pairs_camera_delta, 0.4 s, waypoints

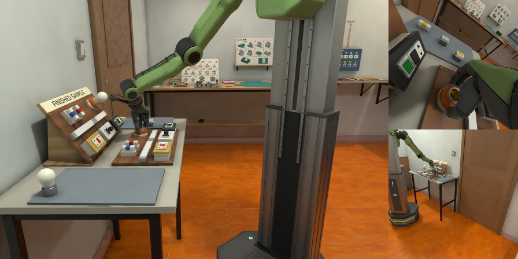R -249 -2 1279, 1 96 28, 23 -28 93, 48, tips 7 14 124, 25 75 125, 7 79 126, -10 43 56. Base. Camera 1200, -1 -96 -28

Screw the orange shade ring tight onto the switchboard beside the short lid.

position x=+5 y=+0 z=-1 rotation rx=+0.7 ry=+5.8 rz=+1.3 grip=-15 thumb thumb_x=+17 thumb_y=+25 thumb_z=-4 index index_x=-2 index_y=-9 index_z=-2 middle middle_x=-2 middle_y=-15 middle_z=-4 ring ring_x=+0 ring_y=-1 ring_z=+1 | base forward=+0 left=+0 turn_left=+0.0
